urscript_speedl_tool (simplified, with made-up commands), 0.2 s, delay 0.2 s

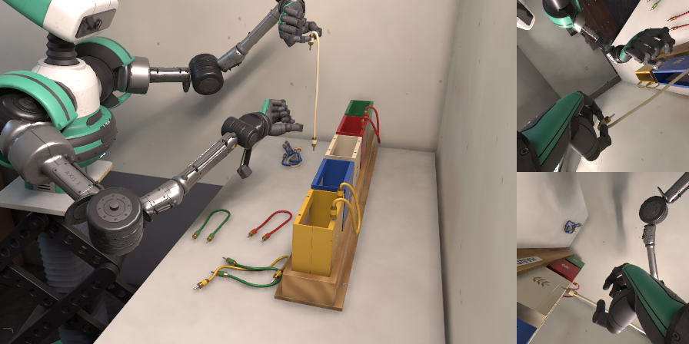R 98 400 1152, 92 11 37, -37 0 93, 11, tips 18 29 106, 18 65 108, 6 43 74, -10 40 66, -22 39 59. L 130 197 1166, 65 18 -74, 76 -13 64, 0, tips 18 -35 106, 19 -56 107, 6 -45 63, -10 -43 56, -22 -42 51. Base. Camera 641, 0 42 91, 100 1 0

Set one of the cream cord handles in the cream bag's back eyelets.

right: speedl(in_tool([0.059, -0.004, 0.076, 0.00, -0.08, -0.03]), a=5)
right: rq_move(227)
right: set_thumb([0.000, 0.000, 0.000])
right: set_index([0.000, 0.000, 0.000])
right: set_middle([0.000, 0.000, 0.000])
right: set_ring([0.000, 0.000, 0.000])
right: set_little([0.000, 0.000, 0.000])
left: speedl(in_tool([0.000, 0.000, 0.000, 0.00, 0.00, 0.00]), a=5)
left: rq_move(255)
left: set_thumb([0.000, 0.000, 0.000])
left: set_index([0.000, 0.000, 0.000])
left: set_middle([0.000, 0.000, 0.000])
left: set_ring([0.000, 0.000, 0.000])
left: set_little([0.000, 0.000, 0.000])
set_base([0.000, 0.000, 0.00])
